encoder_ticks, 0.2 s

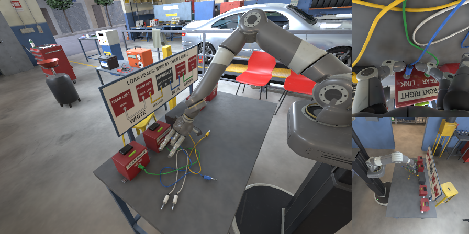R joints 26 59 44 110 -108 27 -6, 655 137 38, 38 18 -91, -3 98 18, 22, tips 0 -24 157, 30 124 157, 0 21 160, -30 124 157. Torso joints 866. Base. Camera 286 685 679, 44 -69 -58, -87 -49 -8
2341,2717,2544,3304,815,2358,1981,22,0,-24,157,30,124,157,0,21,160,-30,124,157,866,0,0,2048

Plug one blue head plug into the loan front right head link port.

2343,2715,2545,3309,811,2358,1987,22,0,-24,157,30,124,157,0,21,160,-30,124,158,866,0,0,2048
